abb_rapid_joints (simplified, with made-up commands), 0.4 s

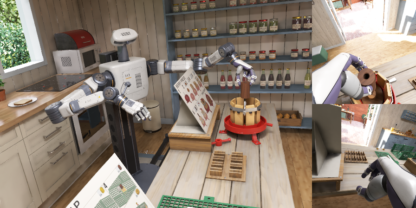R joints 47 72 -38 127 65 -54 56, 520 -225 211, 18 44 -88, 97 5 22, 13, tips 16 27 124, 16 67 126, 6 43 74, -10 40 66, -21 39 59. L joints 86 34 -55 61 55 -75 59, 777 277 303, 22 -38 -90, -87 -50 0, 40, tips 15 -19 124, 24 -74 126, 6 -74 125, -10 -43 56, -22 -42 51. Torso joints 619. Base. Camera 1552 -994 744, -73 60 -34, 66 75 -11
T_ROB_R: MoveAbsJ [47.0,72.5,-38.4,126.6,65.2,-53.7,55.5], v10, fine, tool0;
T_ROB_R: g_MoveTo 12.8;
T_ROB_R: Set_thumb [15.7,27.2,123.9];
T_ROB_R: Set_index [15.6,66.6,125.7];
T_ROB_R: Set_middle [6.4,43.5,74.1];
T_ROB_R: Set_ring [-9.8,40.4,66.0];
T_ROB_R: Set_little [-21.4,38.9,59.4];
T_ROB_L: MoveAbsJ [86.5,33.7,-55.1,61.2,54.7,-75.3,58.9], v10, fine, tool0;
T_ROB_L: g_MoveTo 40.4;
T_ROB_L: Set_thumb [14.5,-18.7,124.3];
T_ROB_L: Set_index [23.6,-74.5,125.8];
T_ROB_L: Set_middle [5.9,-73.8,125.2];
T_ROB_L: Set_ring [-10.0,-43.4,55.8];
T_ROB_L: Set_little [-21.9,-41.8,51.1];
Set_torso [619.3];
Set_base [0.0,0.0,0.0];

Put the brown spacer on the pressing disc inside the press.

T_ROB_R: MoveAbsJ [46.9,72.5,-38.4,126.6,65.3,-53.6,55.5], v10, fine, tool0;
T_ROB_R: g_MoveTo 12.6;
T_ROB_R: Set_thumb [15.6,27.3,123.9];
T_ROB_R: Set_index [15.8,66.2,125.6];
T_ROB_R: Set_middle [6.4,43.6,74.4];
T_ROB_R: Set_ring [-9.9,40.3,65.8];
T_ROB_R: Set_little [-20.8,39.2,58.9];
T_ROB_L: MoveAbsJ [84.0,34.5,-55.1,63.0,54.0,-73.8,59.8], v60, fine, tool0;
T_ROB_L: g_MoveTo 25.7;
T_ROB_L: Set_thumb [15.9,-33.6,121.5];
T_ROB_L: Set_index [22.5,-65.0,123.5];
T_ROB_L: Set_middle [5.9,-67.3,122.9];
T_ROB_L: Set_ring [-10.1,-43.6,55.6];
T_ROB_L: Set_little [-21.5,-41.9,51.3];
Set_base [0.1,-0.1,0.0];
